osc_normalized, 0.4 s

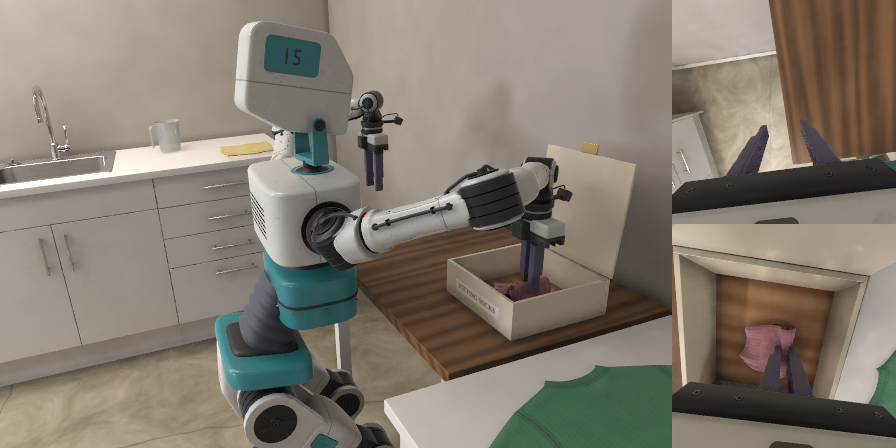R 470 -281 859, 0 1 -100, 2 -100 -1, 11. L 365 350 951, 0 0 -100, 2 -100 0, 59. Base. Camera -237 -1129 1403, 28 90 -34, 95 -32 -6

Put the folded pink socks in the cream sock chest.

[0.002, -0.121, -0.075, -0.006, 0.000, 0.002, 0.31, 0.000, 0.000, 0.000, 0.000, 0.000, 0.000, 0.08, 0.000, 0.000, 0.000]
